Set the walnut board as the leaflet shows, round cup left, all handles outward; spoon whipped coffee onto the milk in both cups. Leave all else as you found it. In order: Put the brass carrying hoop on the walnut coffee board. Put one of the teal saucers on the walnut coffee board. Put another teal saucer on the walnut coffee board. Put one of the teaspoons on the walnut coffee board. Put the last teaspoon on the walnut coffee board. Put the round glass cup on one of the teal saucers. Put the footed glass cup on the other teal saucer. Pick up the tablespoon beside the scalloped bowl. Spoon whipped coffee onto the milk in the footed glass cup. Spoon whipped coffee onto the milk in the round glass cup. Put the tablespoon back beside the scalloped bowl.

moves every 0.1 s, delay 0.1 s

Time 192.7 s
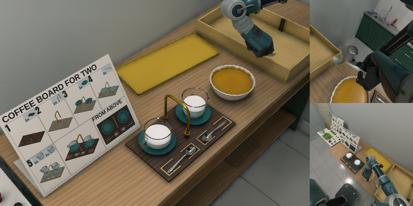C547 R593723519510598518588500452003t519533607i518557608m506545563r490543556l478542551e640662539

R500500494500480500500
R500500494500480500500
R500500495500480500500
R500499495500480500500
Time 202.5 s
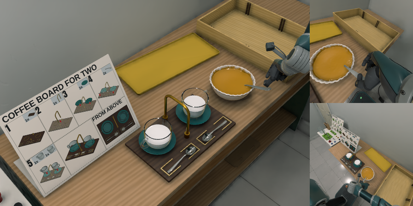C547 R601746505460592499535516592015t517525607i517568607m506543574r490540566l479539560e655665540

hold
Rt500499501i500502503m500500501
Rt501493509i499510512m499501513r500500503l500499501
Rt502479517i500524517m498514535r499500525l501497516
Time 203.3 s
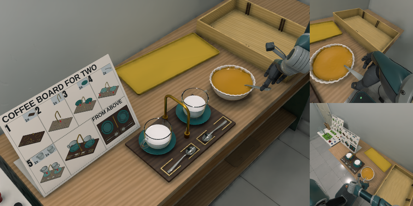C547 R601746505460592499535516592080t517496625i518602625m504580624r488564617l478549600e655665540

Rm500512499r500516498l499526494
Rt499500500i501499500m500502499l500506498
R501499499497501500500t500507501i500493501m500492500r500495499l501489504
R502500501492501500500t500511501i500488501m500488500r500489500l500495503e530498499
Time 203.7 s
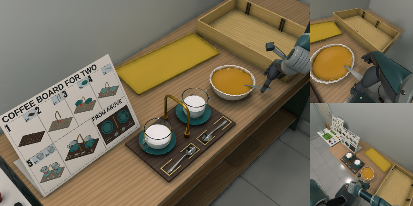C547 R601746505460592499535516592096t515488623i521605624m504604625r487603622l472601604e655665540

R502500503486501500500t500511500i500487500m500487500r500489500l500493503
R501501505483502500500t500512500i500489500m500488500r500488500l500493501
R500501506481503500500t500513500i500489500m500488500r500488500l500487502
R499502505480503500500t500514500i500488500m500488500r500488500l500486501
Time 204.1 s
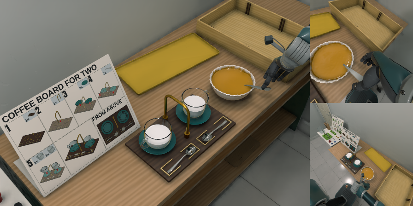C547 R601746506460590485537531587073t515501624i521590625m504588625r487590622l472591609e668663539

R500502505480502500500t500512500i500488500m500488500r500488500l500488500
R501502505480502500500t500511500i500488500m500488500r500488500l500491500
R501502504480502500500t500510500i500495500m500495500r500495500l500496500
R501503504480502500500t500508500i500495500m500496500r500495500l500498500
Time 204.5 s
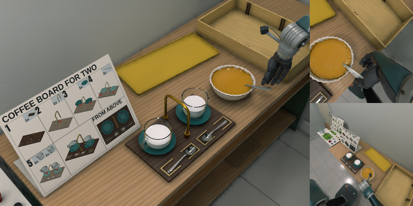C547 R601747508459582461540555574043t515517624i521575625m504573625r487575622l472574609e680660536

R502504503480502500500t500503500i500497500
R503504503480503499500t500499500i500499500m500499500
R505505502480503499500t500506499i500495499m500497500
R506505502480502500500t500501500i500499500m499500500
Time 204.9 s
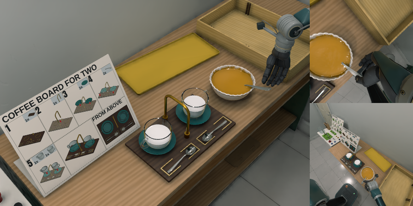C547 R602748509457568441543573553032t515523624i521570625m504570625r487570622l472572609e686660534

R507504503480502500500t500505499i500497499m500499499
R507503504481503500500t500498500i500501500m500501500
R506504503481503500500
R504504501481502500500t500498501
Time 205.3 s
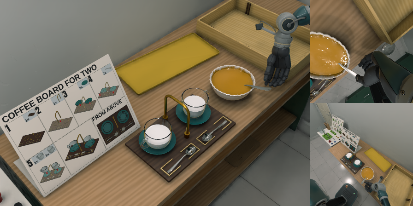C547 R605749511454549426544585529027t515526624i521568625m504569625r487570622l472572609e687662533

R501504498483502500500
R498504495487502500500
R497503494493501501500
hold
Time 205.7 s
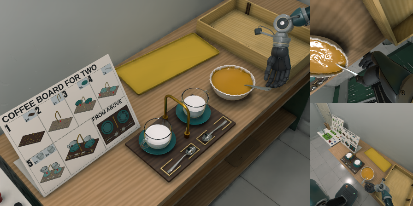C547 R605750511451531418545589507030t515524625i521569625m504569625r487570622l472572609e684664534

R500500497500500500500
R501499498
hold
hold
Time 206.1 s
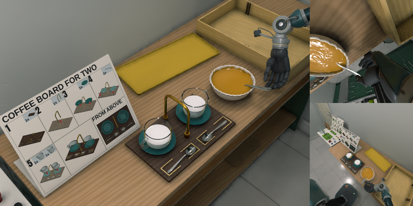C547 R605751510451529418544590505030t515524625i521569625m504569625r487570622l472572609e684665535

hold
R497499493
R495499487500501499500
R493500485
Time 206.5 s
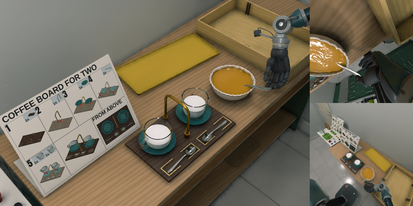C547 R604750509451529418544590505030t515524625i521569625m504569625r487570622l472572609e684665535

R494501487
R494502488500501500500
R495503489
R497502492
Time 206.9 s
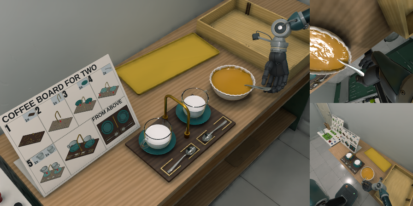C547 R602751504450529418545589504030t515524625i521569625m504569625r487570622l472572609e682666535

hold
hold
hold
Rt500506500i500496500m500495500r500495500l500495500
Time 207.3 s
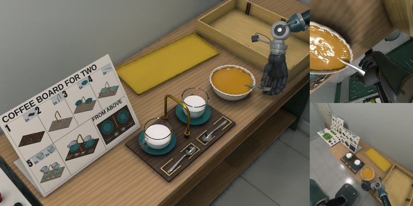C547 R601752503450529418545589504030t515524625i521569625m504569625r487570622l472572609e681666535

hold
Rt500506500m500495500r500494500l500495500
Rt500505500i500496500m500495500r500494500l500494500
Rt500505500m500495500r500494500l500494500
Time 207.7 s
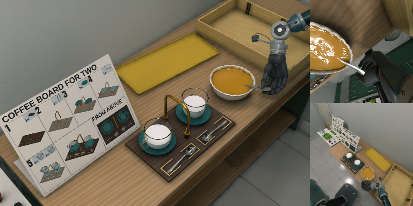C547 R601752503450529418545589504020t515530625i521565625m504564625r487565622l472568609e681666535

Rt500505500i500496500m500495500r500494500l501494500
Rt500505500i500496500m500495500r500494500l501494500
Rt500505500i500496500m500495500r500494500l500494500
Rt500505500i500496500m500495500r500494500l500494500
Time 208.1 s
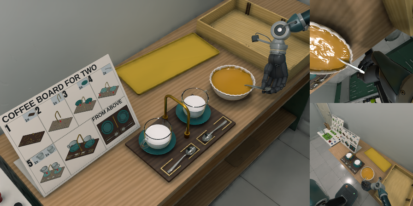C547 R601752503450529418545589504009t515536625i521561625m504559625r487557622l473560609e681666535

Rt500505500i500496500m500495500r500495500l500495500
Rt500500499i500496500m500495500
Rt500499499i500496500m500499499
Ri500496500m500500499
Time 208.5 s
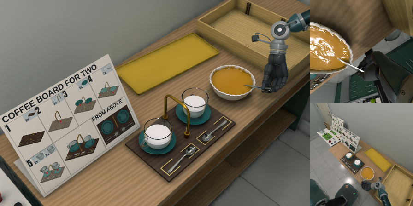C547 R601752503450529418545589504002t515538625i521556625m504553626r487551622l472554610e681666535

Ri500496500
Rt500506498i500499499m500498499r500498500l500497500
Rt501516495i499494497m500495499
Rt503525490i499490495m500493497
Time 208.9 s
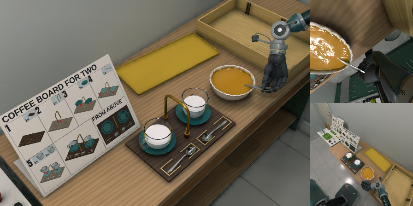C547 R601752503450529418545589504001t515537624i521553625m504553625r487550622l472553610e681666535

Rt503524490i499489495m500493497r501495498
Rm501492496r501494497
Ri499489495
Rr501496498
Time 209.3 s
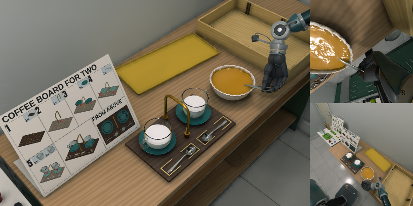C547 R601751503450529418545589504000t515540624i521552624m504552625r487549622l472550609e681666535

hold
hold
R500495499500500500500
R500490499500500501500
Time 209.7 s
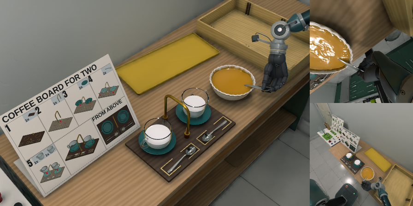C547 R601751503450529418545589504000t515540624i520552624m504552625r487549622l472550609e681666535

R501489498501500504500
R501493498502500508500
R502496499504500512500
R502498499505499515500
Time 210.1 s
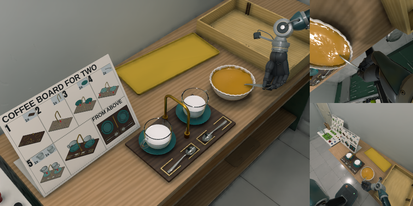C547 R601748503448527419540592505000t516541624i520554625m504551625r488547621l472550609e685665534

R502499499505499517500
R502499499505499518500t500521491i499486494
R502499499504500518500
R502498499504500518500
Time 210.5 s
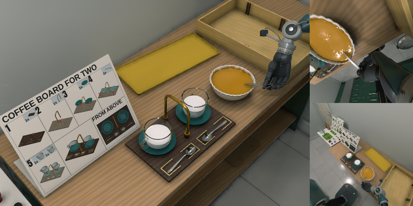C547 R601748503444520420518598512000t517542623i520555625m505550624r488545620l472550609e692665531

R502497499505500517500t499520491i501483493m500495498
R502496499506499516500
R502492498505500513500
R503489497505500510500
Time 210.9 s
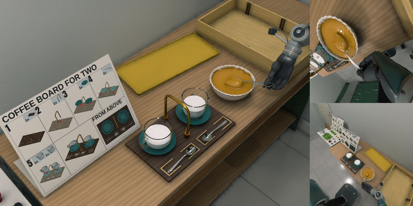C547 R602746503441512420494598519000t518542624i522556626m504549624r488545620l472550609e698665528

R503489497504500508500t497520491i497485494m500495497
R502490497504500506500
R501494498
Rt497520491i499483492
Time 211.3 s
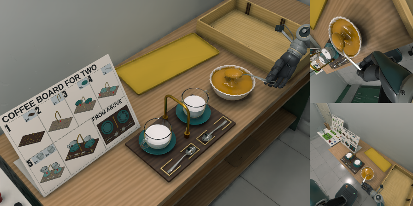C547 R603742503440510421483595525000t517542624i520556626m504549624r488545620l472550609e702664525

R500499499500500501500
hold
hold
Rt496519491i502481492m501497498
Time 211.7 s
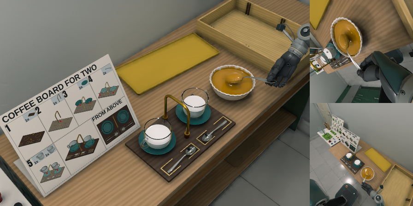C547 R603742503440509421481595526000t517542623i518556625m504549624r488545620l472550609e703663525

hold
hold
Ri500483493
hold
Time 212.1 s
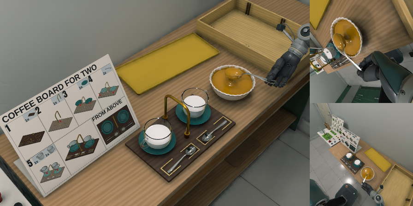C547 R603742503440509421481595526000t517542624i521555625m504550624r488545620l472550609e703663525

hold
hold
Rt495520491i497486494m500494497
hold
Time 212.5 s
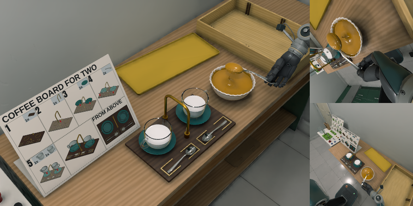C547 R603742503440509421481595526000t517541624i523555625m504551625r488545620l472550609e703663525

hold
Rt496519491i500483493
hold
hold
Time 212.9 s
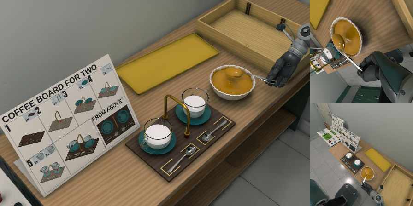C547 R603742503440509421481595526000t516542623i520555626m504550624r488545620l472550609e703663525

Rt495520491i498485493
hold
hold
hold
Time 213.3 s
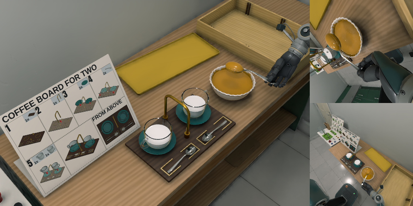C547 R603742503440509421481595526000t516541624i522554625m504550625r488546620l472550609e703663525

hold
hold
hold
hold
